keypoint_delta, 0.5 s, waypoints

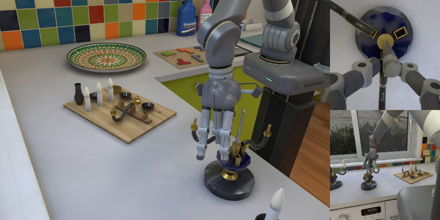R 191 457 655, 19 98 -11, -47 -1 -88, 7, tips 0 -17 175, 30 94 176, 0 13 177, -30 103 173. Camera 609, 3 50 86, 100 -5 0

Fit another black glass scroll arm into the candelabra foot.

R501511500496501495503501507t500520490i500500500m500466481r500505496
